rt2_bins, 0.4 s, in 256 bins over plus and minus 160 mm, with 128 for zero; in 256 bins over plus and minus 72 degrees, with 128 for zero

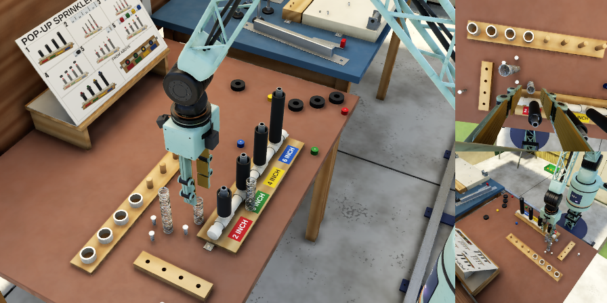R 735 88 132, -1 -1 -100, 0 -100 1, 54. Camera 252 834 1109, 34 -64 -69, -88 -47 0

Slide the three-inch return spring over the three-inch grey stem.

0 129 128 122 128 128 128 177
